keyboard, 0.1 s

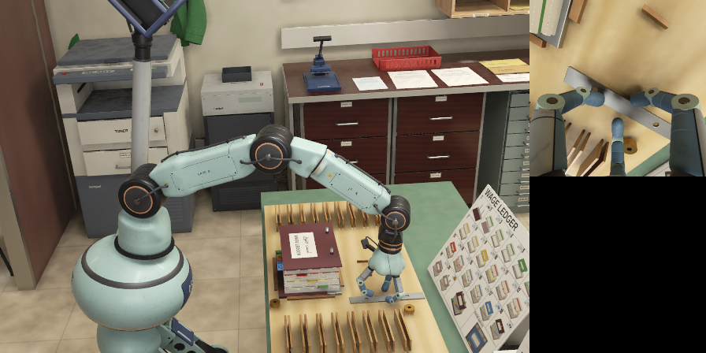R 255 1036 1374, -12 99 -1, 99 12 4, 39, tips 0 -28 133, 24 14 133, -24 14 132. Base. Camera 1058, -2 44 90, 100 5 0

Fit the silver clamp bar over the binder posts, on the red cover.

> f3
